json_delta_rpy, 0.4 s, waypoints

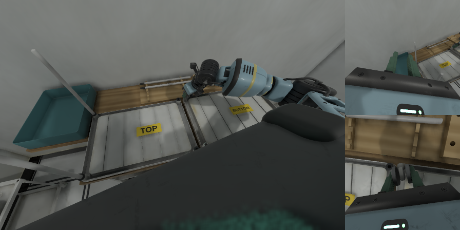R 550 -285 80, 44 8 -89, 17 -99 0, 38. L 397 408 557, 87 -37 -34, -49 -75 -43, 26. Base. Head -23 54. Camera 160 -28 525, 54 -23 -81, -39 -92 0

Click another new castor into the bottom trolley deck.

{"right": {"position": {"x": -0.8, "y": -0.6, "z": -17.2}, "rotation": {"roll": 0.0, "pitch": 0.4, "yaw": 0.0}, "grip": 0.00}, "left": {"position": {"x": 0.6, "y": 0.0, "z": -0.3}}, "base": {"forward": 0.0, "left": 0.1, "turn_left": 0.0}}
